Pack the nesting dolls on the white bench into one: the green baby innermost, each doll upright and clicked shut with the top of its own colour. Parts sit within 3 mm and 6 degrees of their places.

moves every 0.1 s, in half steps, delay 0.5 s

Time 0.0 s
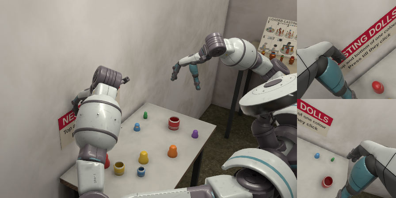C531 R553682600500600500423500564119t521486652i530630654m506630655e670675624 L449685518500600500577500437119t522514652i530370654m506370654e469687400

hold
R495506503t500503501i500497501m500496500 L497500493
R485518510500496500500t500507501i500493501m500493500 L492500484
R470530517500494500500t500510501i500490501m500490500 L486500467
R458542523500492500500t500511500i500490500m500489500 L477500449
R446550531500490500500t500510500i500490500m500489500 L472500438
R436556538500488500500t500510500i500490500m500489500 L471500436
R431560540501488502500t500511500i500490500m500489500 L476500447
R427562542501488502500t500511500i500490500m500489500 L484502463
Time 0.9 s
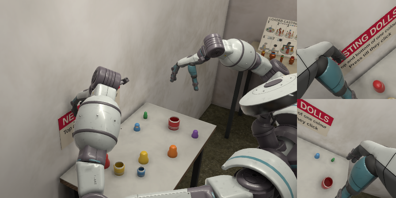C531 R551684601500600500422500563112t521492653i530624655m506625654e670676624 L448684515500600500577500437119t522514652i530370654m506370654e470687399

R428562544501488502500t500511500i500490500m500489500e461524501 L492500479
R430562543501486502500t500511500i500489500m500489500e462522500
R432562542501486502500t500510500i500489500m500489500
R432566539499488503500t500509500i500489500m500489500
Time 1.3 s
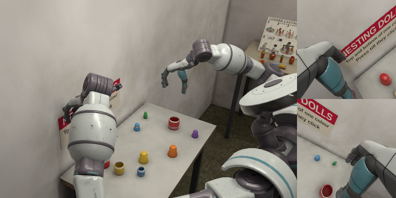C531 R539695608501600500417501556086t521505653i530610655m506611654e664681625 L442684502500600500577500437119t522514652i530370654m506370654e473688388

R435572536499488503500t500509500i500489500m500489500
R441576535501488502500t500509500i500494500m500495500
R453576527501488502500t500508500i500495500m500495500
R466574521501488502500t500505499i500494499m500497499
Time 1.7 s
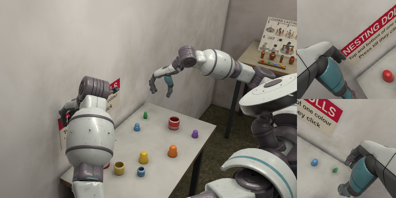C531 R524708617501600500412501548058t521518653i530597655m506597655e656687626 L441684498500600500577500437119t522514652i530370654m506370654e474688383

R479562512502492504500t500499500i500498500m500498500
R492546506501494502500t500501500
R498526501t500507499i500496499m500498500
R500510500t500501500i500501500m500499500
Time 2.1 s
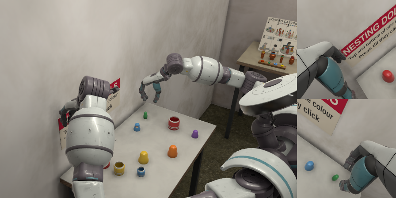C531 R510724625501600499408501540036t521529653i530586655m506586655e646694625 L441684498500600500577500437119t522514652i530370654m506370654e474688383

R499502498501500502500i500501500m500501500
Rm500501500
Ri501500500
R501508502t500503500i500496500m500496500
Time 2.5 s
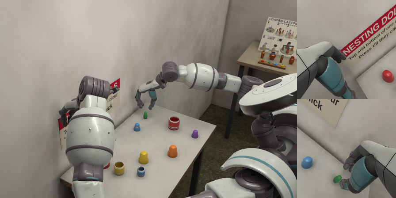C531 R507736628501600500406501534031t521532653i530583655m506584654e644700624 L441684498500600500577500437119t522514652i530370654m506370654e474688383

R502522499t500505500i500495500m500495500
R504530498i500495500m500495500
R504530498t500504500i500495500m500495500
R502524499t500503500i500495500m500495500
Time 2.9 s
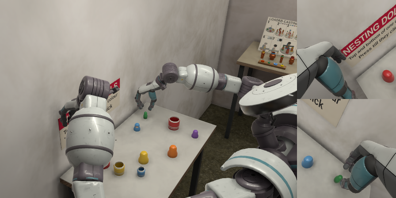C531 R506737627500600500406500534030t521533653i530583655m506583654e644700624 L441684498500600500577500437119t522514652i530370654m506370654e474688383

R502516499t500503500i500495500m500495500
R500508500t500504500i500495500m500495500
Rt500499500i500499500m500495500
Rm500495500
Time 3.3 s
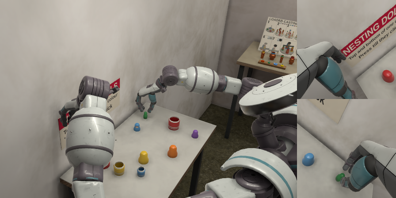C531 R507741627500600500406500534021t521537653i530578655m506578654e645702624 L441684498500600500577500437119t522514652i530370654m506370654e474688383

Rm500495500
Rm500495500
Rt500504499i500497499m500500499
Rt501507499i500494499m500501499
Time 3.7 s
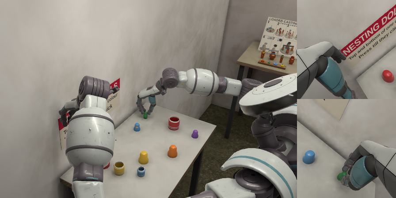C531 R507744627500600500406500534012t521540653i530573655m506572655e646704624 L441684498500600500577500437119t522514652i530370654m506370654e474688383

Rt501510498i500493498m500500499
hold
R500492500t501509498i499492498
R500476500m500499500e499482503
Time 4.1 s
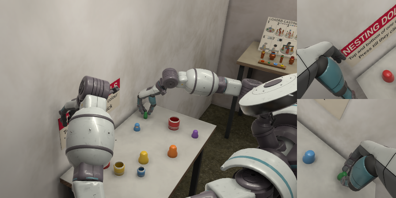C531 R507744627500600500406500534011t521538653i530573655m506566655e645704624 L441684498500600500577500437119t522514652i530370654m506370654e474688383

R500456487500498500500i499491497
R499442465500494500500
R496442437500492500500
R496450413500492500500
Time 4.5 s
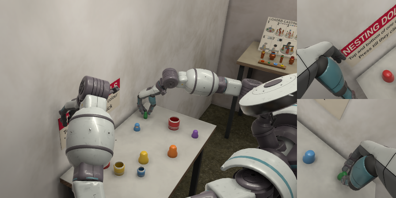C531 R507744627500600500406500534008t521541653i530572655m506566653e645704623 L441684498500600500577500437119t522514652i530370654m506370654e474688383

R497462397499490498500
R495472393499490498500
R494478392500490500500
R495482389500490500500
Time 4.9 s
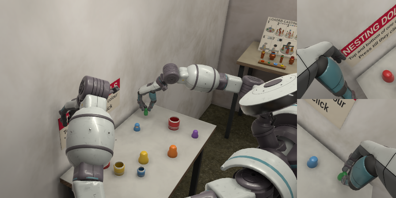C531 R507735622500600500405500531008t520541653i530572655m506565653e645700624 L441684498500600500577500437119t522514652i530370654m506370654e474688383

R495486389500490500500
R496490391499490498500
R495492389497490499500e451494491
R495494389499492498500e449492491
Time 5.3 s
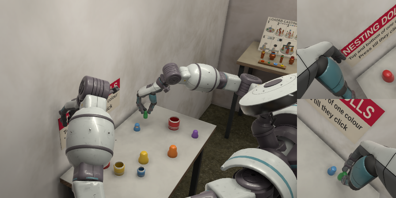C531 R506727600500600500403500525008t520541653i530572655m506565653e640697624 L441684498500600500577500437119t522514652i530370654m506370654e474688383

R495496389500492500500e443494488 Le503494496
R495498389500490500500
R495500389497490499500
R497504388497490499500
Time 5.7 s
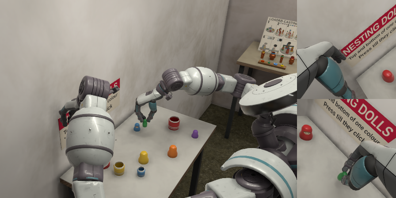C531 R505724576500600501402500518008t520541653i530572655m506565653e632697623 L441684498500600500577500437119t522514652i530370654m506370654e474688383

R495508389500490500500t503509498
R495510389500490500500
R496512395500490500500
R497516408500492500500
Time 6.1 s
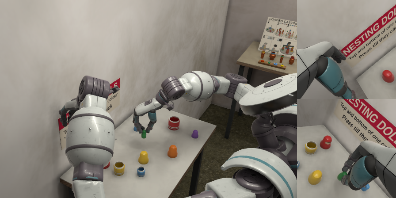C531 R504723552500600501401500511008t520541653i530572655m506565653e620695620 L441684498500600500577500437119t522514652i530370654m506370654e474687383

R498522432498494501500
R497524457497496499500
R498518479
R501508493500498500500
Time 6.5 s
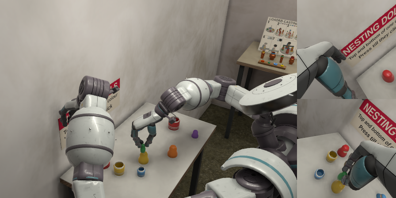C531 R503725528500600500400500504008t521541653i530572655m506565653e604696614 L441684498500600500577500437119t522514652i530370654m506370654e474687383

hold
R500500500
hold
R500504500
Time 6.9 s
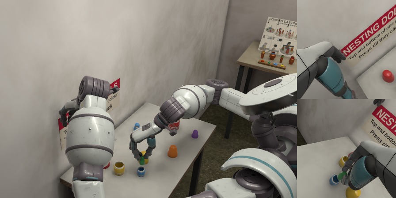C531 R502730515500600500400500500008t521541653i530572655m506565653e594699608 L441684498500600500577500437119t522514652i530370654m506370654e474687382

R500510500500500504500
R500516500
R501518502
R500518500501500502500
R500520500
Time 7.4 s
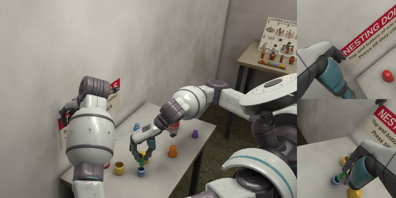C531 R503730515500600500400500499008t521541653i530572655m506565653e594699608 L441684498500600500577500437119t522514652i530370654m506370654e474687382

R500522500
R500524500
R500524500
R500524500
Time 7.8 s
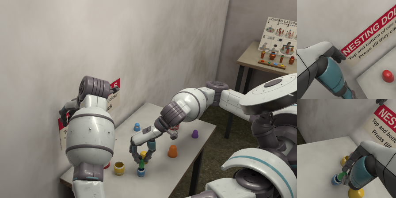C531 R503733515498600500400498499008t521541653i530572655m506565653e595702608 L441684498500600500577500437119t522514652i530370654m506370654e474687382

R500518500
hold
hold
Rt504508498
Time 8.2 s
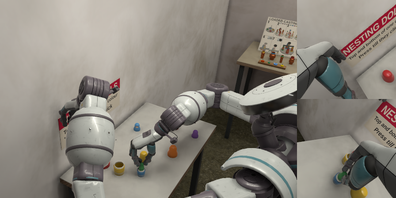C531 R502738515498600501400498499008t521541653i530572655m506565653e596704608 L441684498500600500577500437119t522514652i530370654m506370654e474687382

R500502500t502504499i500496499
R501504502t499500500i500501500
Rt499500500m500501500
R500500500t500499500
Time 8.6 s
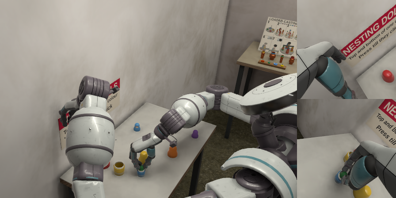C531 R502741515498600501400498499008t521541653i530572655m506565653e596707608 L441684498500600500577500437119t522514652i530370654m506370654e474687382

Ri500501500m500502500
Rt500498500m500503500
R500494500t500495499i500506499m500507500
R500486500t500492500i500508500m500513501
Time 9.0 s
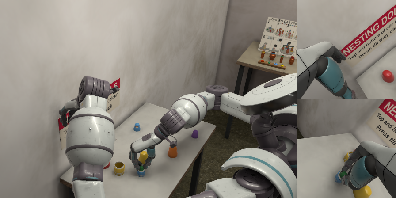C531 R502742515498600501400498499009t521540653i530573655m506565653e596707608 L441684498500600500577500437119t522514652i530370654m506370654e474687382

R499474503t501490500i500510500m500514501
R499466507500502500500t501491500i500509500m500514501
R497462530500504500500t501495500
R496464555500504500500t500499500m500505500
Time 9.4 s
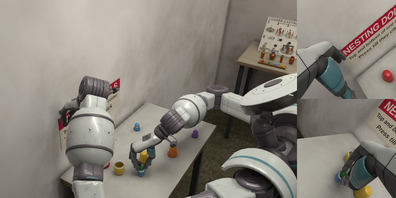C531 R502742515498600501400498499012t521539653i530575655m506567653e596707608 L441684498500600500577500437119t522514652i530370654m506370654e474687382

R495470580499504498500t500501500
R493476595499506498500
R491484600499506498500
R493488599500506500500
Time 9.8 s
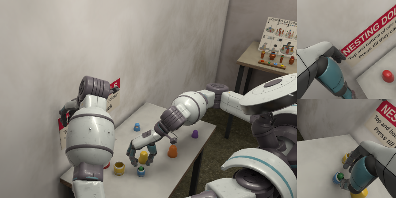C531 R502737515497600501400497500035t521528653i530585655m506583654e596704608 L441684498500600500577500437119t522514652i530370654m506370654e474687382

R492492602500506500500
R491496600500506500500
R491500600500506500500
R492502602500506500500
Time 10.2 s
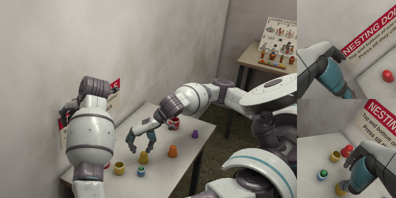C531 R501730531498600500400498503040t521528653i530588655m506588654e605700614 L441684498500600500577500437119t522514652i530370654m506370654e474687382

R492504602502506499500
R493508599502506499500
R493512599500506500500
R492518597500506500500
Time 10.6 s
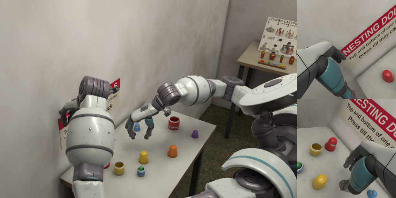C531 R499728553499600500400499508040t521528653i530588655m506588654e617698618 L441684498500600500577500437119t522514652i530370654m506370654e474687382

R494522588500506500500
R495526571500504500500
R497528548502504499500
R498526528
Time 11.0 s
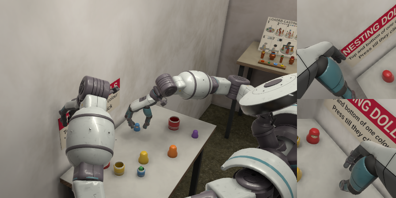C531 R498729575500600500401500512040t521528653i530588655m506588654e625698621 L441684498500600500577500437119t522514652i530370654m506370654e474687382

R499516512
hold
hold
hold
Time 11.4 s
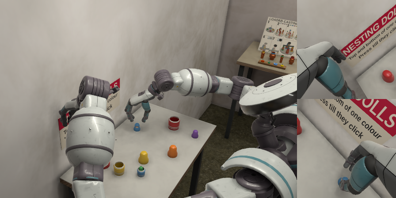C531 R496734593500600499401500515040t521528653i530588655m506588654e630700622 L441684498500600500577500437119t522514652i530370654m506370654e474687382

R499518498t500503500i500496500m500497500
R499534498t500505500i500495500m500495500
R499538498i500495500e504510500
R500530500t500504500i500494500m500495500
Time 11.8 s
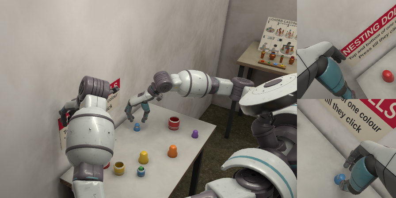C531 R496737597500600500401500516040t521528653i530588655m506588654e631701622 L441684498500600500577500437119t522514652i530370654m506370654e474687382

R500522500t500503500i500494500m500495500
R500514500t500503500i500494500m500495500
Rt500503500i500494500m500495500
R500502500t500504500i500494500m500495500
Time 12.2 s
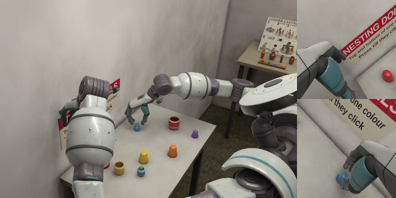C531 R496742597500600500401500516033t522531653i530584655m506584654e631703622 L441684498500600500577500437119t522514652i530370654m506370654e474687382

Rt500499500i500496500m500495500
Rt500501500i500498499m500499500
Rt500507498i500496498m500499499
R500502500t501513497i500493498m500499499
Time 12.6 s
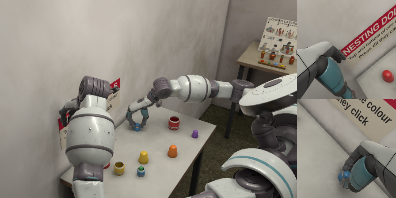C531 R496746597500600500401500516023t522535653i530577655m506578654e632704622 L441684498500600500577500437119t522514652i530370654m506370654e474687383

Rt501516496i499491497m500497498
Rm500496498
R500498500i499491497m500495498
R500484500i500491497
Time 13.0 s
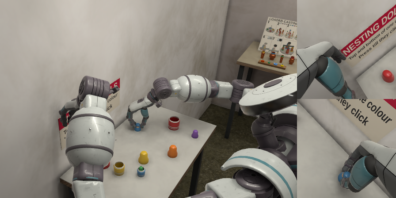C531 R496746597500600500401500516020t522534653i530574655m506575655e632704622 L441684498500600500577500437119t522514652i530370654m506370654e474687383

R500468496
R502452481
R503442461500496500500
R505444433500494500500
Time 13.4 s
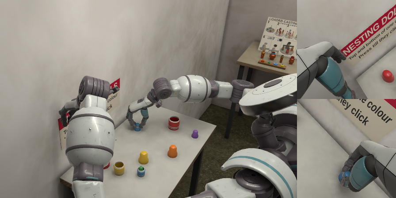C531 R496746597500600500401500516017t522537653i529573654m506576654e632705622 L441684498500600500577500437119t522514652i530370654m506370654e474687383

R505456411500494500500
R506466399500494500500
R507474396499494498500
R509482395499494498500
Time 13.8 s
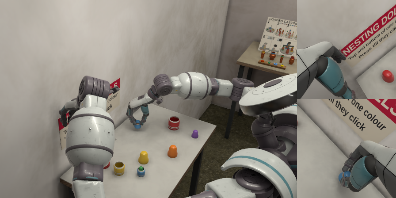C531 R496739594500600500401500516017t522537653i530573654m505575654e631702622 L441684498500600500577500437119t522514652i530370654m506370654e474687383

R507488395499494498500
R507490395500494500500
R508492394500494500500
R508496394499494498500
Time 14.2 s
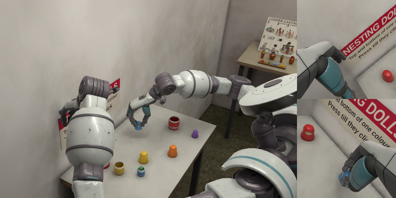C531 R498729575500600501401500512017t522537653i530573654m505575654e626698621 L441684498500600500577500437119t522514652i530370654m506370654e474687383

R508500394499494498500e443492479
R508506394500494500500
R508508394500494500500
R507512405499494498500
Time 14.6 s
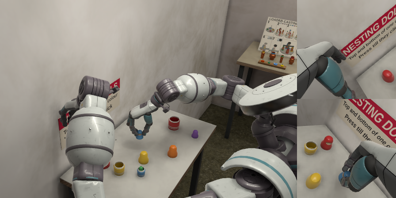C531 R499727552500600501400500507017t522537653i530573654m505575654e617697619 L441684498500600500577500437119t522514652i530370654m506370654e474687383

R506516421499494498500
R504520445
R503520465498498501500
R501514484
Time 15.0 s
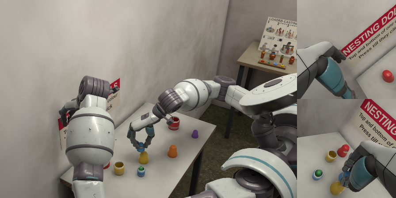C531 R501727529500600501400500503017t522537653i530573654m505575654e604696614 L441684498500600500577500437119t522514652i530370654m506370654e474687383

hold
hold
hold
R502508499503500505500
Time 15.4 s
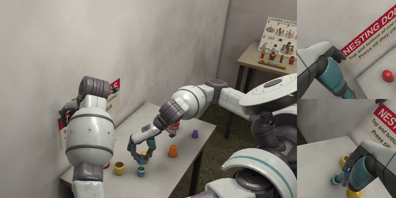C531 R502731514501600501400501500017t522537653i530573654m505575654e593698608 L441684498500600500577500437119t522514652i530370654m506370654e474687383

R502516499504500509500
R504520498503500507500
R502518499503500505500
R499516498
R499514498
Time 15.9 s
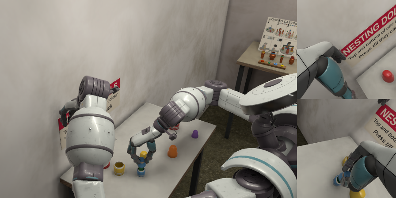C531 R502732513500600500400500500017t522537653i530573654m505575654e592699607 L441684498500600500577500437119t522514652i530370654m506370654e474687383

R502512499
R502512499
R500512500
R498510501
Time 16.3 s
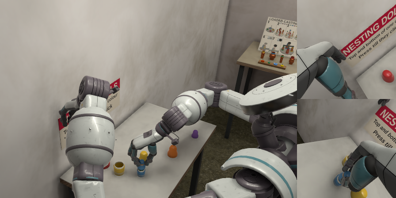C531 R503736513495600503400495500017t522537653i530573654m505575654e594702607 L441684498500600500577500437119t522514652i530370654m506370654e474687382

R500512500
R500514500
R500518500
R500520500
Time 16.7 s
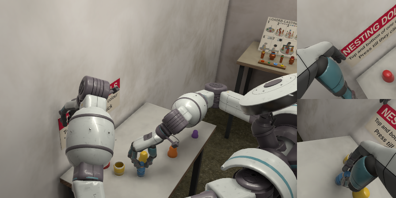C531 R503739512495600503400495500017t522537653i530573654m505576654e594704607 L441684498500600500577500437119t522514652i530370654m506370654e474687382

R500520500
hold
hold
R501504502t501512498m501496499
